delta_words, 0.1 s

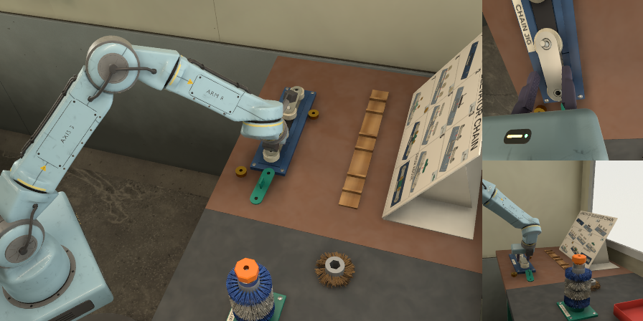R -5 1003 932, 17 87 46, 94 -1 -34, 37. Base. Camera 1056, -8 75 66, 99 10 0

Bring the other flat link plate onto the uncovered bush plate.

R right 1 up 3 open 7
